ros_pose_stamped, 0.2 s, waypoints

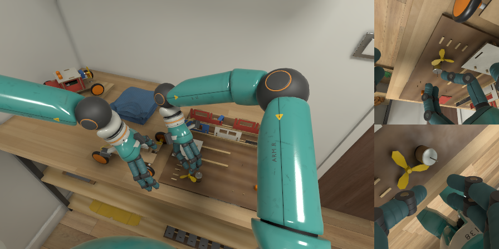R 411 -105 87, -44 -32 -84, -58 -61 53, 21, tips 0 -20 146, 12 19 147, -12 19 147. L 387 5 127, 7 -44 -90, 99 10 2, 120, tips 0 69 145, 12 -68 147, -12 -67 147. Base. Camera 63 -92 621, 71 0 -71, 3 -100 3
right_pose: {position: {x: 0.4111, y: -0.1052, z: 0.0874}, orientation: {x: 0.886, y: -0.368, z: -0.147, w: 0.240}}
right_gripper: {position: 0.0215}
right_thumb: {thumb_x: 0.0000, thumb_y: -0.0196, thumb_z: 0.1455}
right_index: {index_x: 0.0115, index_y: 0.0192, index_z: 0.1473}
right_middle: {middle_x: -0.0115, middle_y: 0.0187, middle_z: 0.1467}
left_pose: {position: {x: 0.3869, y: 0.0053, z: 0.1267}, orientation: {x: 0.654, y: 0.722, z: -0.143, w: 0.175}}
left_gripper: {position: 0.1196}
left_thumb: {thumb_x: 0.0000, thumb_y: 0.0690, thumb_z: 0.1452}
left_index: {index_x: 0.0115, index_y: -0.0681, index_z: 0.1468}
left_middle: {middle_x: -0.0115, middle_y: -0.0673, middle_z: 0.1470}
base: {forward: 0.0000, left: 0.0000, turn_left: 0.000}

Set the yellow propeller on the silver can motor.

right_pose: {position: {x: 0.4083, y: -0.1153, z: 0.0907}, orientation: {x: 0.906, y: -0.380, z: -0.102, w: 0.158}}
right_gripper: {position: 0.0354}
right_thumb: {thumb_x: 0.0000, thumb_y: -0.0274, thumb_z: 0.1455}
right_index: {index_x: 0.0115, index_y: 0.0267, index_z: 0.1464}
right_middle: {middle_x: -0.0115, middle_y: 0.0261, middle_z: 0.1467}
left_pose: {position: {x: 0.3867, y: 0.0050, z: 0.1273}, orientation: {x: 0.654, y: 0.722, z: -0.143, w: 0.175}}
left_gripper: {position: 0.1198}
left_thumb: {thumb_x: 0.0000, thumb_y: 0.0689, thumb_z: 0.1453}
left_index: {index_x: 0.0115, index_y: -0.0684, index_z: 0.1467}
left_middle: {middle_x: -0.0115, middle_y: -0.0676, middle_z: 0.1469}
base: {forward: -0.0001, left: -0.0001, turn_left: 0.000}
